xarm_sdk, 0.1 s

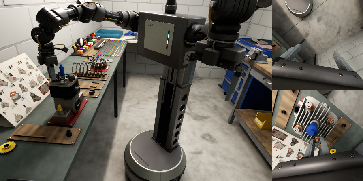R 679 -194 1064, 0 0 -100, -3 100 0, 21. L 440 486 1225, 0 0 -100, 0 100 0, 110. Base. Camera 878 670 1442, -58 -65 -49, -76 65 5
right.set_servo_cartesian([679.1, -194.4, 1064.0, 179.8, -0.1, -178.2])
right.set_gripper_position(162)
left.set_servo_cartesian([439.6, 486.0, 1225.3, -180.0, 0.0, 180.0])
left.set_gripper_position(850)
base.move(0.0, 0.0, 0.0)

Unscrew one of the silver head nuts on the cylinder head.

right.set_servo_cartesian([679.3, -194.3, 1064.8, 179.8, -0.1, -193.2])
right.set_gripper_position(0)
left.set_servo_cartesian([439.6, 486.0, 1225.8, -180.0, 0.0, 180.0])
